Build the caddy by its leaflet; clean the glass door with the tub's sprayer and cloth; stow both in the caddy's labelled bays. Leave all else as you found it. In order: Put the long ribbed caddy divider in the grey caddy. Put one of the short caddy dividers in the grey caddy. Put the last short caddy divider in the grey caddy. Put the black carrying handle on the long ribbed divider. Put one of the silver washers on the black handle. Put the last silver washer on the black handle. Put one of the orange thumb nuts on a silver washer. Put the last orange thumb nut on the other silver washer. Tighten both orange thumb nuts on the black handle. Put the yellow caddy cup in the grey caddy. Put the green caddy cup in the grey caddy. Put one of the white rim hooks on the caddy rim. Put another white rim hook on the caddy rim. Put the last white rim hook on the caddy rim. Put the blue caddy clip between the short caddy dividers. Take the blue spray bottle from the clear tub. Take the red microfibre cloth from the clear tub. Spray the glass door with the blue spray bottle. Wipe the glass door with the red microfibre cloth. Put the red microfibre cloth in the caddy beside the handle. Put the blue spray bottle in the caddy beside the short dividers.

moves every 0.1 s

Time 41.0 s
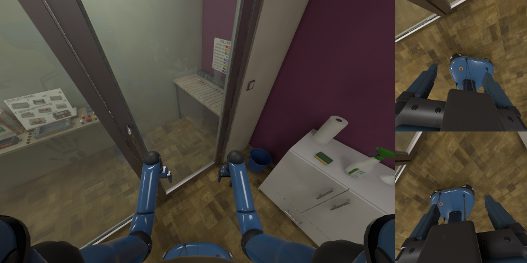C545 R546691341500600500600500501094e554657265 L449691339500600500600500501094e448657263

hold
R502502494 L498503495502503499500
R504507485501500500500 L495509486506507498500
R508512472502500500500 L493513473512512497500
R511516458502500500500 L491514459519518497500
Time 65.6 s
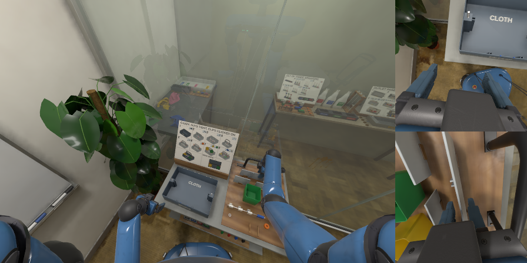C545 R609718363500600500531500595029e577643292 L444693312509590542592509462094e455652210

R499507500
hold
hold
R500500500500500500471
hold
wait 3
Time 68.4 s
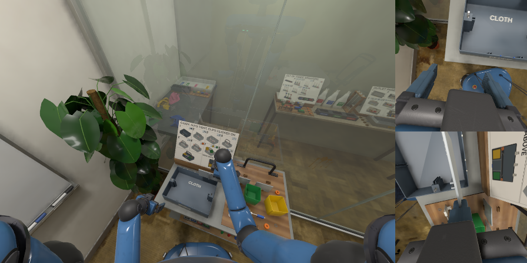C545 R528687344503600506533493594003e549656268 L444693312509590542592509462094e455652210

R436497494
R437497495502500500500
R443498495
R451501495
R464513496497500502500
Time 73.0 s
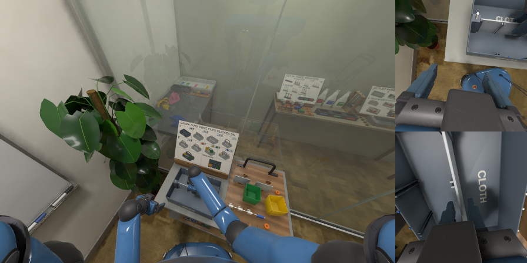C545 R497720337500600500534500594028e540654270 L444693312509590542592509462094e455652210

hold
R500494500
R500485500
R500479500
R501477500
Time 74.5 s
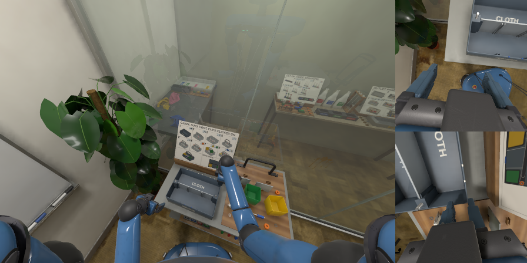C545 R541710348499600500533500595028e553656268 L444693312509590542592509462094e455652210

R557496512500499499500
R556495512
R553494512
R547495510
R536496508
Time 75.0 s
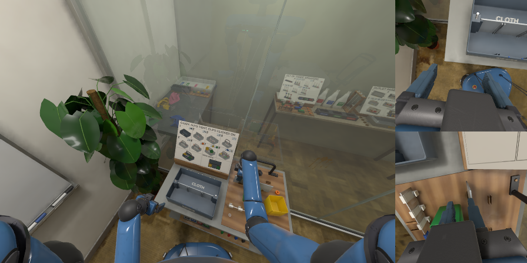C545 R570707354499600500532500595028e560654275 L444693312509590542592509462094e455652210

R524497506500499499500
R513498504
hold
hold
hold
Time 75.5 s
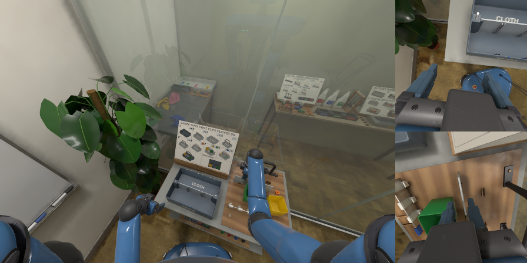C545 R577707356500600500531500595028e562653277 L444693312509590542592509462094e455652210

hold
R501508501
R501517502
R501521502
R500521502
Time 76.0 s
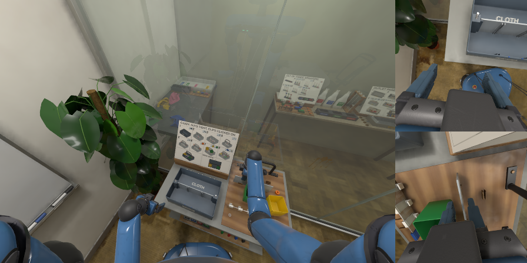C545 R578713356500600500531500595028e562652278 L444693312509590542592509462094e455652210

R500519501
R500514500
R500507499
hold
hold
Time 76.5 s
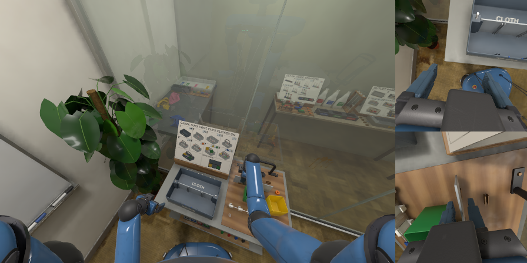C545 R578719357500600500531500595028e562652279 L444693312509590542592509462094e455652210

hold
R500500500500500500472
hold
hold
hold
hold
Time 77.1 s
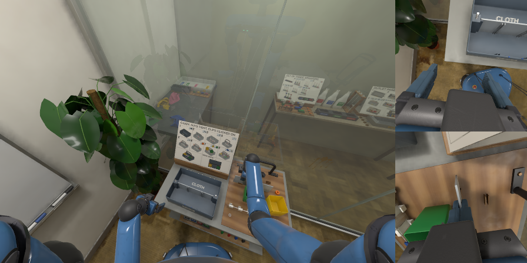C545 R578719356500600499531501595004e562652279 L444693312509590542592509462094e455652210

hold
R501494501
R501485502
R497478501501502500500
R492475499501504500500
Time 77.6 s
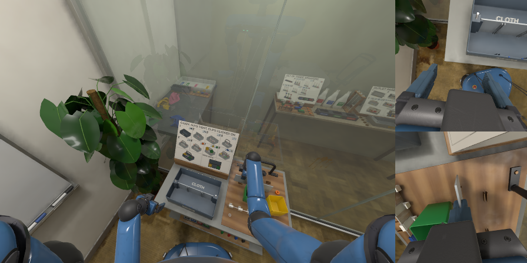C545 R577714356500600500532500595003e562652278 L444693312509590542592509462094e455652210

R482471494500508500500
R470464492500514500500
R459464489500519500500
R451471486499523500500
R445481485499526501500
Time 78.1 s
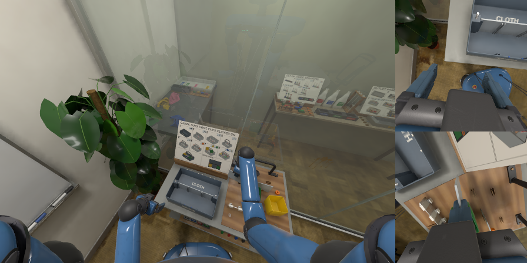C545 R560696351501600501558499581003e557654273 L444693312509590542592509462094e455652210

R442491484499527501500
R441497484499528501500
R440500483500529501500
R439499483500529500500
R440499483500528500500
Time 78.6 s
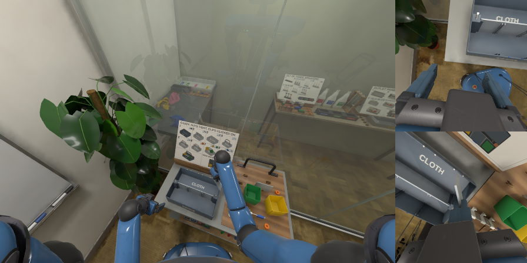C545 R527694342501600500591499541003e549656268 L444693312509590542592509462094e455652210

R440499484500528501500
R440500484500529501500
R441499484500528501500
R441499484500528501500
R447500486499525501500
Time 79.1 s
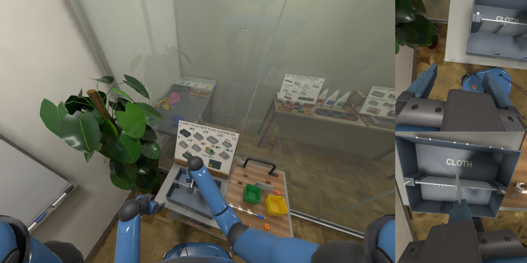C545 R495693333501600501599499488003e539654269 L444693312509590542592509462094e455652210

R457501488499520501500
R469504492500514501500
R483510496500508501500
R493510498500504501500
hold
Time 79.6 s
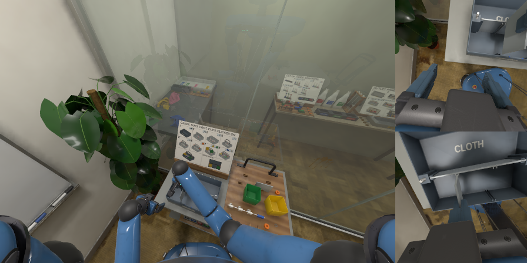C545 R481697329500600500594500466003e534652271 L444693312509590542592509462094e455652210

hold
hold
hold
R499501501
R498502501
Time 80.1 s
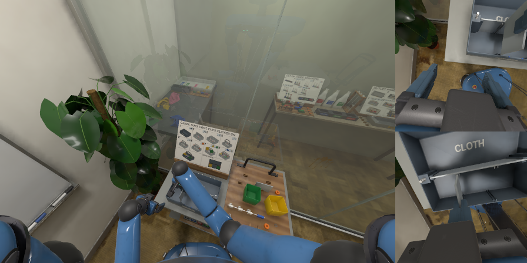C545 R481697329500600500594500466003e534652271 L444693312509590542592509462094e455652210

R499502500
R500502500
R500505500
R500508500
R500509500
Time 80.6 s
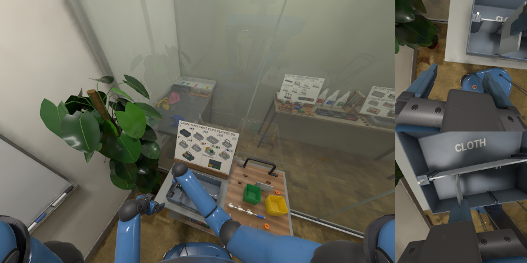C545 R480700329500600500594500466003e533652271 L444693312509590542592509462094e455652210

R500508500
hold
R500501499
hold
hold
R500508500
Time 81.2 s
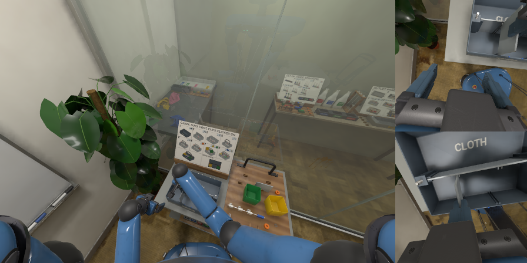C545 R480702329500600500594500466003e534652270 L444693312509590542592509462094e455652210

R500518501
R500526500
R500529500
R500527500
R500522500
